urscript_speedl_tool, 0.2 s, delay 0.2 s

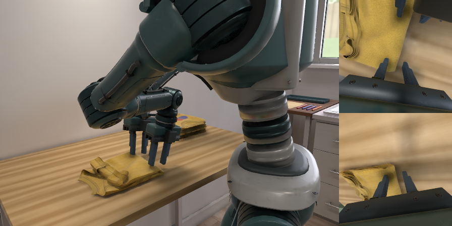R -119 349 891, -8 98 -20, 73 19 65, 38. L -47 349 799, -22 97 -6, 73 21 65, 39. Base. Camera 1186, -1 23 97, 100 2 0

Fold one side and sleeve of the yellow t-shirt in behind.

speedl(in_tool([0.003, 0.006, 0.024, 0.00, 0.00, 0.00]), a=5) # right
rq_move(166) # right
speedl(in_tool([-0.006, 0.009, 0.023, 0.00, 0.00, 0.00]), a=5) # left
rq_move(165) # left
set_base([0.000, 0.000, 0.00])
